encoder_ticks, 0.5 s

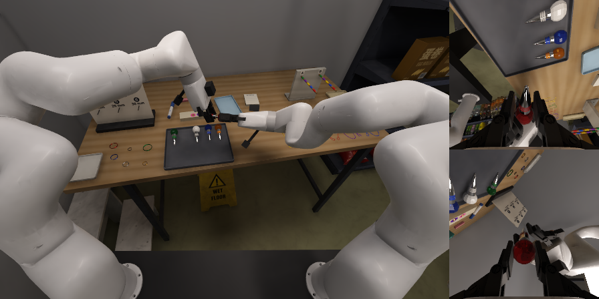R joints 31 11 -19 124 107 76 85, 547 -11 179, 18 98 -3, -75 15 65, 33. L joints 28 12 -7 92 20 71 96, 557 53 191, -1 -32 -95, 98 -17 5, 30. Camera -24 -1 644, 66 0 -75, -1 -100 0
2396,2169,1830,3464,3261,2908,3013,33,2368,2183,1974,3091,2277,2857,3140,30

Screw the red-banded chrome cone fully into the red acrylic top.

2392,2172,1832,3461,3259,2912,2197,0,2150,2359,1996,3036,2770,3142,3066,30
